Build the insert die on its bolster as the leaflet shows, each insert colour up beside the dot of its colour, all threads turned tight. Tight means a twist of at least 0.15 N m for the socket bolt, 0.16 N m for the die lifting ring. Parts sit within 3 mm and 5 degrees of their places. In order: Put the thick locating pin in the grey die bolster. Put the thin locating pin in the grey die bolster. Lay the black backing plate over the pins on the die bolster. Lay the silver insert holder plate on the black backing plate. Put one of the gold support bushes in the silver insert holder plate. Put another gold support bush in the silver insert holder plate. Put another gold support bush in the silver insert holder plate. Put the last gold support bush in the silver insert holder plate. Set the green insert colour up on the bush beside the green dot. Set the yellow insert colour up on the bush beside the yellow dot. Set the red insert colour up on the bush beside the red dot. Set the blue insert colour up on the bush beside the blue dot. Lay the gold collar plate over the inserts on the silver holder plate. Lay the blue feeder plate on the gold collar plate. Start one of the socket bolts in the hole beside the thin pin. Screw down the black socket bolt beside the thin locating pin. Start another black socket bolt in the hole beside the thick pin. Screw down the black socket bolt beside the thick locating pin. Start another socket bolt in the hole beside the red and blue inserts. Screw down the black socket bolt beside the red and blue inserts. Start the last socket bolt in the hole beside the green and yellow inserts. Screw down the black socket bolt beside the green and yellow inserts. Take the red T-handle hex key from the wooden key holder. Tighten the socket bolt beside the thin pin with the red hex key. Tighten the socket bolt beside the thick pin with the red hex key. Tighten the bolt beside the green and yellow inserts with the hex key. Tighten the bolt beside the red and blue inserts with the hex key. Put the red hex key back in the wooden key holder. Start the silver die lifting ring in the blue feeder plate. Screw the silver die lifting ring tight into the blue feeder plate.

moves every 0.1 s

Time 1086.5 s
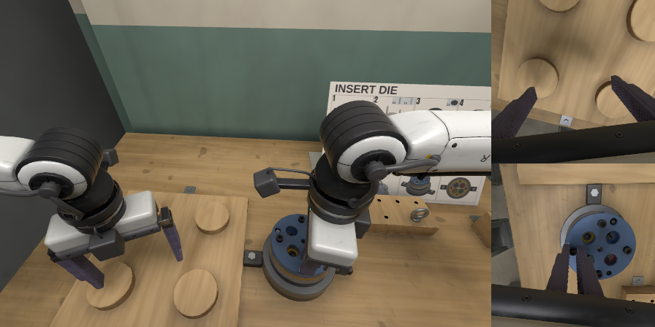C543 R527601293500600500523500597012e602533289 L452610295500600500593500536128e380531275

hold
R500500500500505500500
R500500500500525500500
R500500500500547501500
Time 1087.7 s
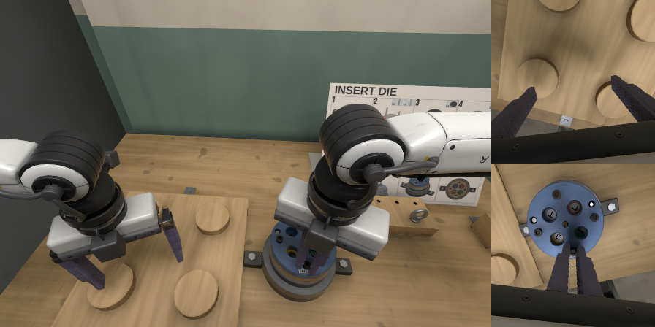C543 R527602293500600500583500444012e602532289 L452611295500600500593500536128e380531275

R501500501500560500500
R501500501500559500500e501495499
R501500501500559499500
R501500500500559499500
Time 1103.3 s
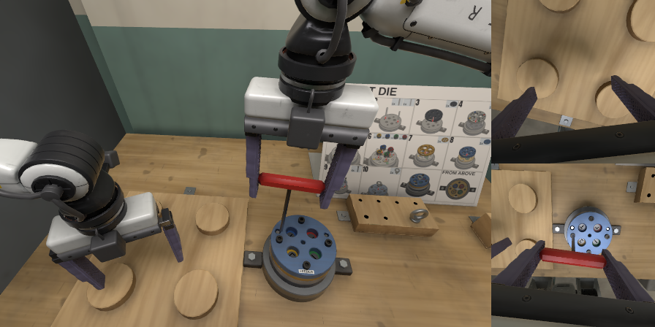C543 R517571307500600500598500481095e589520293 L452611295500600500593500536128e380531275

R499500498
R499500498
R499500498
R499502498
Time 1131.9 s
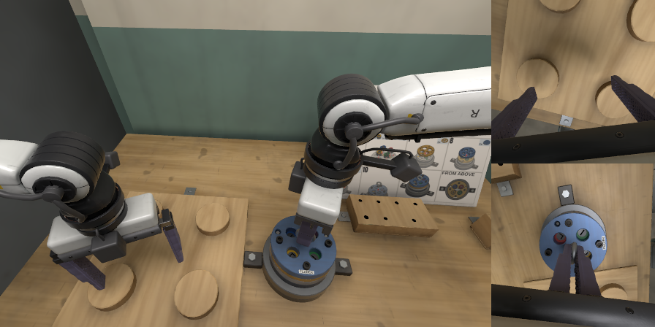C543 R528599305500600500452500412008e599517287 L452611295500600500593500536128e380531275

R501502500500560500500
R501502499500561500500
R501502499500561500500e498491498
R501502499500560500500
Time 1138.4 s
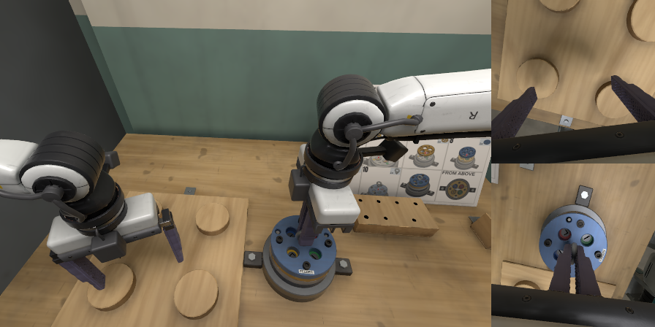C543 R528600305500600500492500400008e599518287 L452611295500600500593500536128e380531275

R501500500500560500500e499491498
R501500500500559500500
R501500500500559500500
R501500500500559500500
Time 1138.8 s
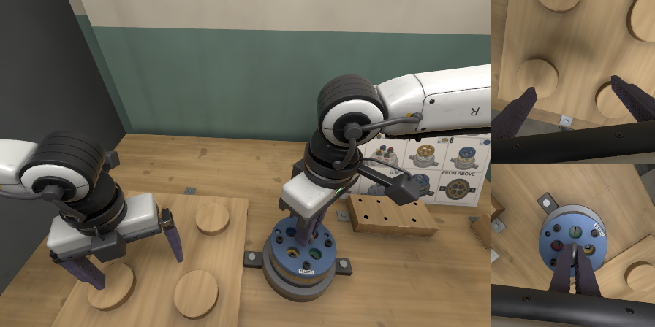C543 R528600305500600500417500444008e598515287 L452611295500600500593500536128e380531275

R501500500500559500500e497490498
R501500500500560500500
R501500499500560500500
R501500499500559500500
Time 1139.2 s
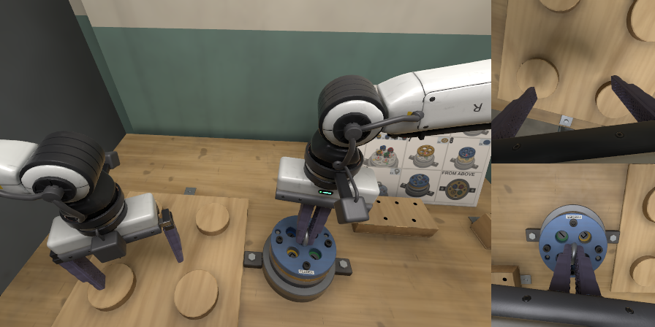C543 R528600305500600500405500530008e597511286 L452611295500600500593500536128e380531275

R500500499500559500500e495488497
R500500500500559500500
R500500500500559500500
R500500500500555500535
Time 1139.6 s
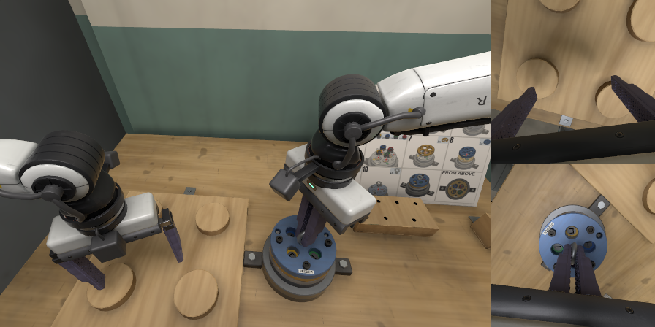C543 R528600305500600500463500593008e596507285 L452611295500600500593500536128e380531275

R500500500500535500500
hold
R500500500500502500500
hold
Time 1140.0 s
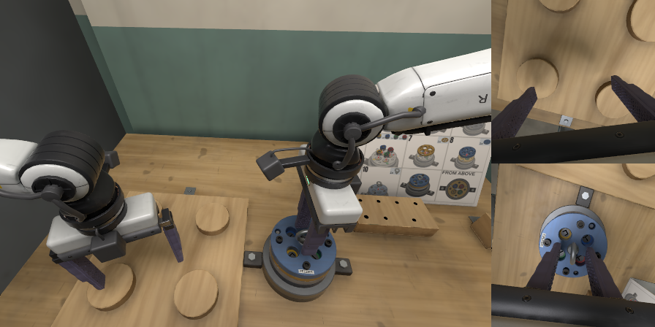C543 R528600305500600500494500600043e595505285 L452611295500600500593500536128e380531275

hold
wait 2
R500500500500475500500
R500500500500450500500e503507502
R500501500500442500500
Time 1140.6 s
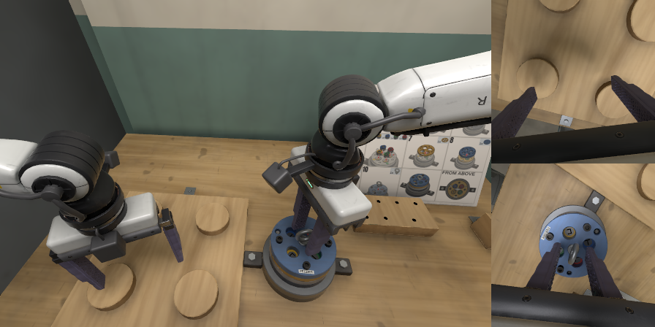C543 R528600305500600500458500591043e596507285 L452611295500600500593500536128e380531275

R500500500500441500500
R501500500500441500500
R500500500500441500500e503508502
R500500500500441500500
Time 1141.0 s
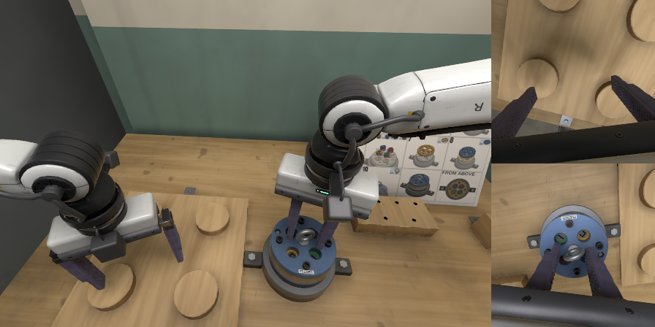C543 R528600305500600500403500525043e597511286 L452611295500600500593500536128e380531275

R499500500500441500500
R500500500500442500500
R500500500500441500500e502506501
R500500500500441500500
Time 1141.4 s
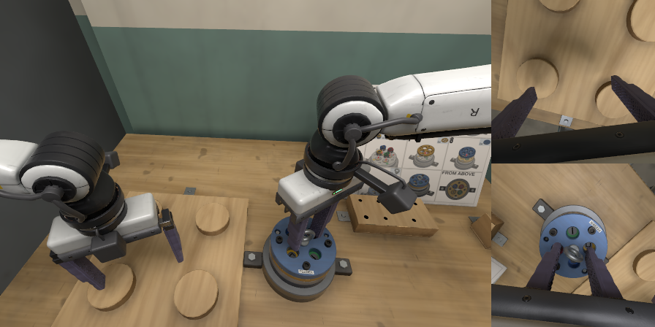C543 R528600305500600500420500441043e598515287 L452611295500600500593500536128e380531275

R500500500500445500460
R500500500500466500460
R500500500500488500460
R500500500500498500461
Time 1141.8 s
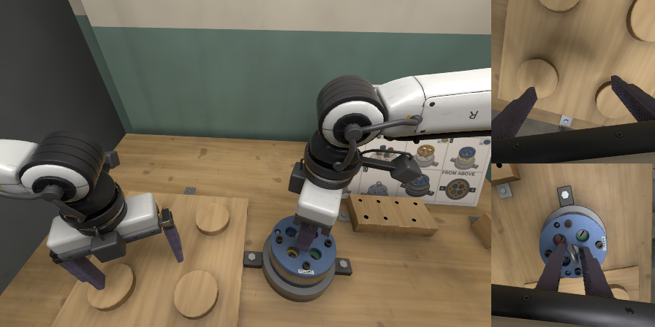C543 R528600305500600500461500408018e599517287 L452611295500600500593500536128e380531275

hold
hold
R500500500500505500500
R500500500500525500500e499494499
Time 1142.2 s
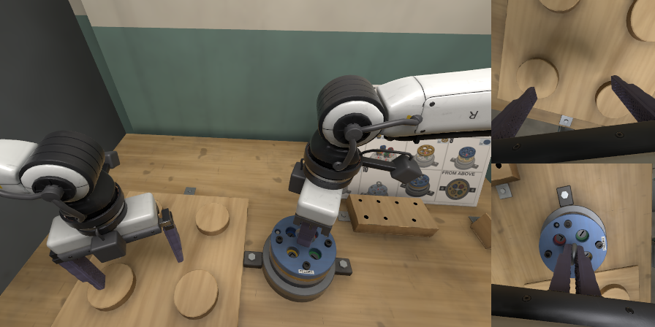C543 R528600305500600500458500409008e599517287 L452611295500600500593500536128e380531275

R500500500500547500500
R500500500500557500500
R500500500500559500500e498491498
R500500501501559500500
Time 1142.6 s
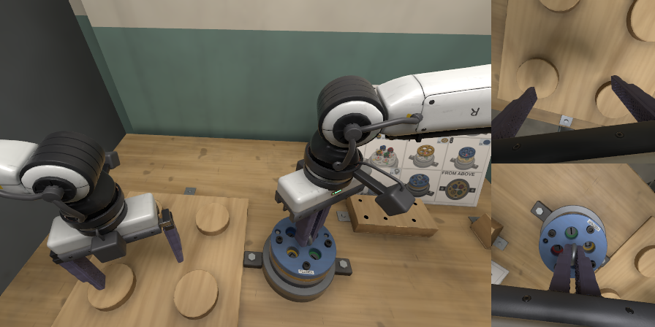C543 R528600305500600500406500465008e598514287 L452611295500600500593500536128e380531275

R500500501501559500500
R501500501500559500500
R501500501500559500500e496489497
R501500501500559499500
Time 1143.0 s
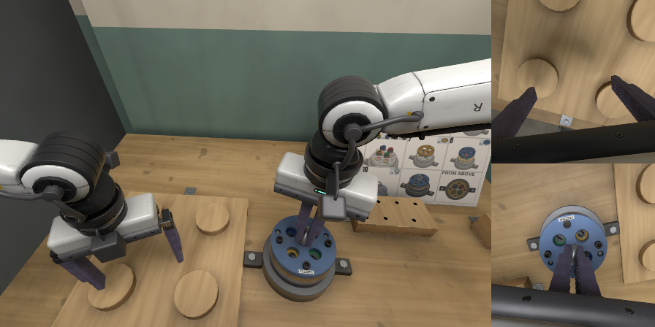C543 R528600305500600500414500551008e597510286 L452611295500600500593500536128e380531275

R501501500500559499500
R501501500500559500500
R501501500500555500535
R501500500500534499500
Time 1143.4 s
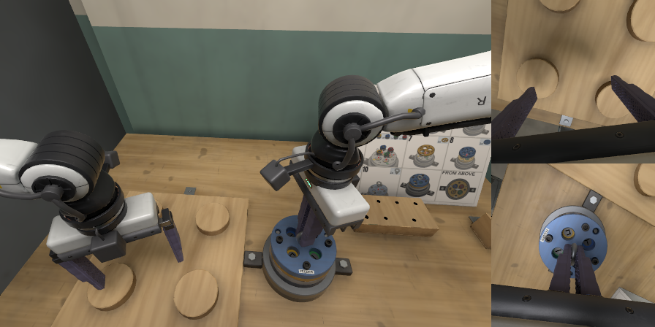C543 R528600305500600500483500599008e595506285 L452611295500600500593500536128e380531275

R501500500500512499500
hold
hold
R500500500
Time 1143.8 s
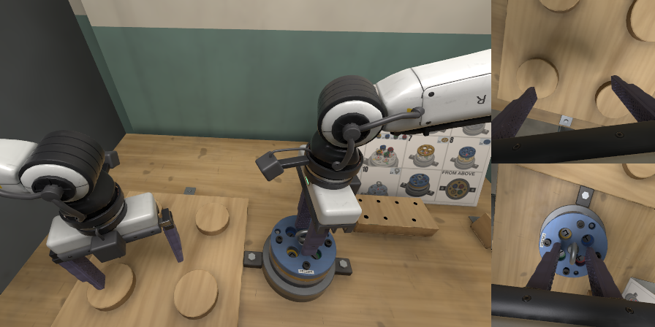C543 R528600305500600500494500600043e595505285 L452611295500600500593500536128e380531275

hold
hold
R500500500500475500500e502502500
R500500500500450500500
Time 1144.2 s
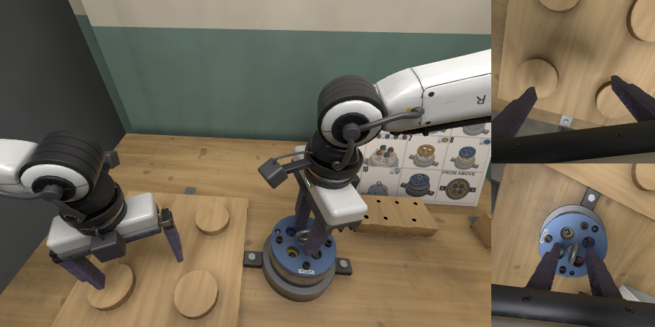C543 R528600305500600500469500595043e595506285 L452611295500600500593500536128e380531275

R500500500500442500500
R500500500500441500500
R500501500500441500500e504509502
R500500500500441500500
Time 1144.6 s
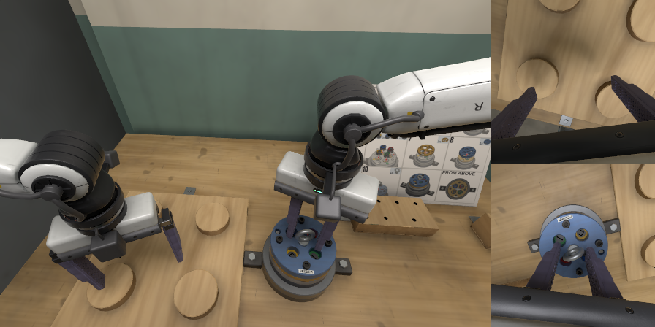C543 R528600305500600500407500536043e597510286 L452611295500600500593500536128e380531275

R500500500500441500500
R500500500500441500500e502508502
R500500500500441500500
R500500500500440500500
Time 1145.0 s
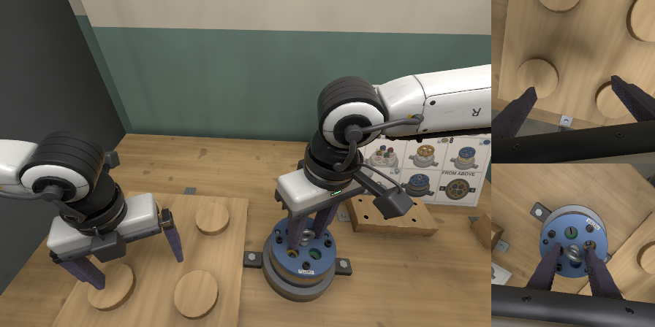C543 R528600305500600500414500449043e598514287 L452611295500600500593500536128e380531275

R500501500500440500500e502507501
R500500500500441500500
R500500500500441500500
R500500500500441500500
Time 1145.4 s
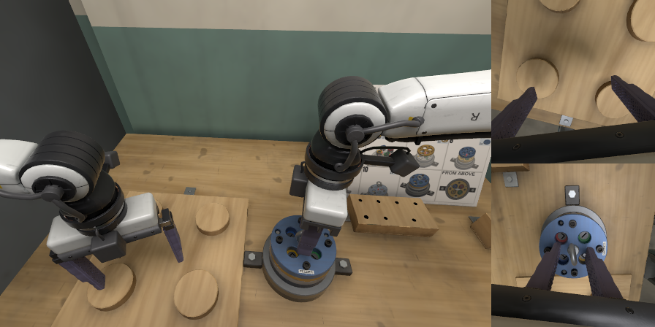C543 R528600305500600500486500401043e599518287 L452611295500600500593500536128e380531275

R500500500500441500500e500505501
R500500500500441500500
R500500500500441500500
R500500500500441500500
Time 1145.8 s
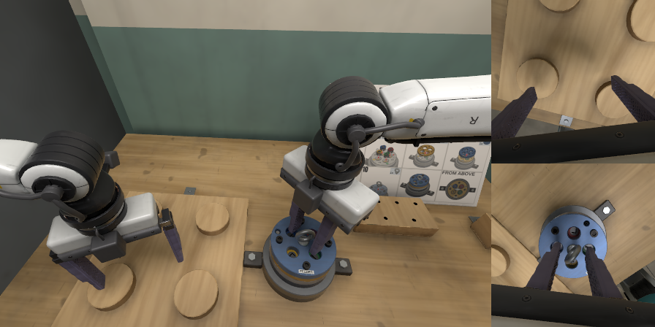C543 R528600305499600500568501427043e600521288 L452611295500600500593500536128e380531275

R500500500500441499500e500502501
R500500500500441499500
R499500500500441500500
R500501500500441500500
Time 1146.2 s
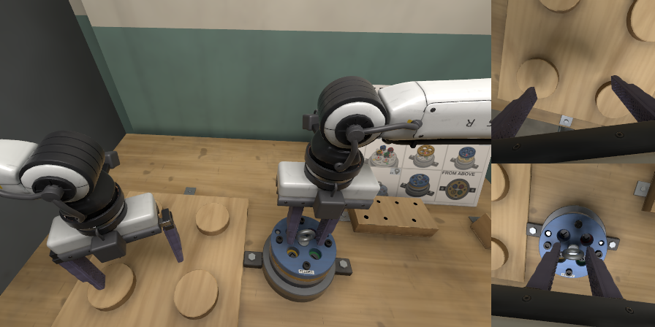C543 R528600305500600500600500507043e601523288 L452611295500600500593500536128e380531275

R501500500500441500500e501503500
R500500500500441500500
R500500500500441500500
R500500500500445500460
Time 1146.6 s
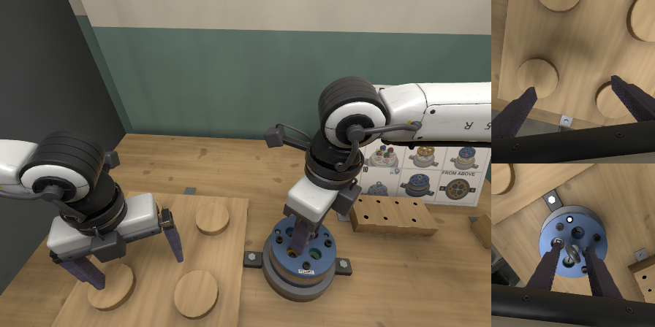C543 R528600305500600500566500575043e601525288 L452611295500600500593500536128e380531275

R500500500500465500460
R500500500500488499460
R500500500500498500472
hold
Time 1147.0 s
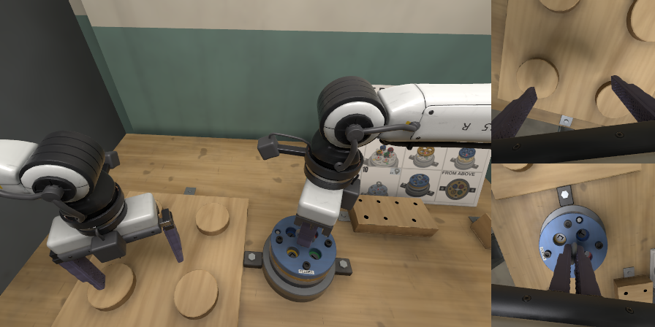C543 R528600305500600500539500592008e601527288 L452611295500600500593500536128e380531275

hold
R500500500500504500500
R500500500500523500500e500494499
R500500500500542500500
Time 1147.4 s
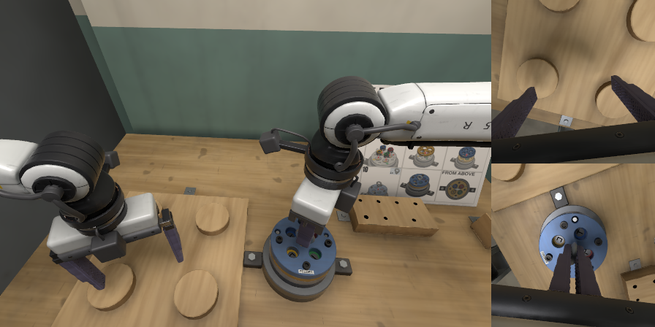C543 R528600305500600500560500580008e601525288 L452611295500600500593500536128e380531275

R500500500500551500500
R500500500500552500500
R500500501500552500500e500494499
R500500501500553500500
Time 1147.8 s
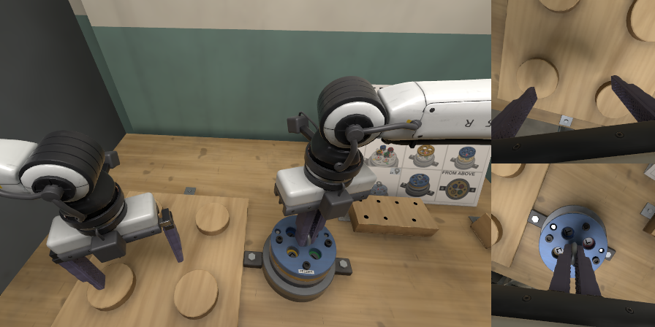C543 R528600305500600500599500515008e600524288 L452611295500600500593500536128e380531275

R500500501500553500500
R501500501500553500500
R501500501500553500500e499493499
R501500501500552500500
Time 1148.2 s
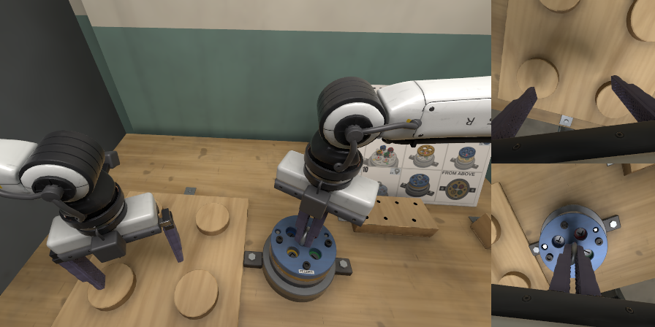C543 R528600305500600500580500439008e600522288 L452611295500600500593500536128e380531275

R501500501500552500500
R501500500500553500500
R501500500500553500500e498494499
R501500500500551500500
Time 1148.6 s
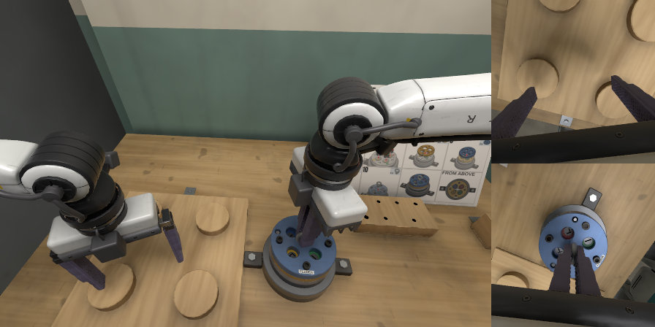C543 R527600305500600500513500401008e600519288 L452611295500600500593500536128e380531275

R501500500500546500500
R501500500500539500500
R501500500500528500500e499494499
R501500500500519500500
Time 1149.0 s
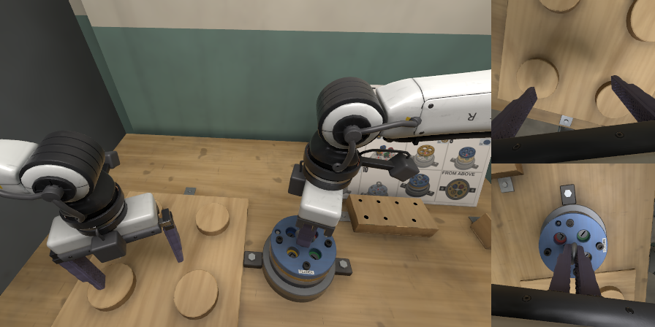C543 R527600305500600500464500407008e599518287 L452611295500600500593500536128e380531275

R501500500500511500500
R501500500500506500500
R501500500500505500500
hold
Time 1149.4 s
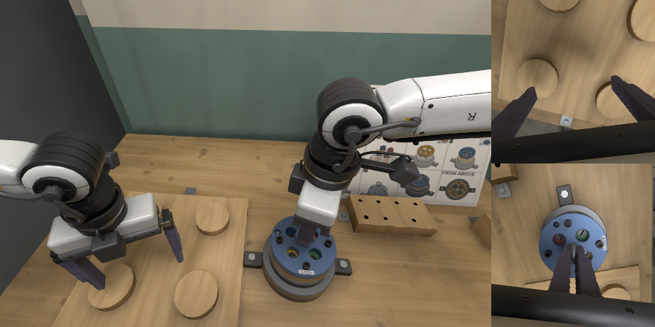C543 R528600305500600500459500409008e599517287 L452611295500600500593500536128e380531275

hold
R501500500500502500518
R501500500500500500500
hold
hold
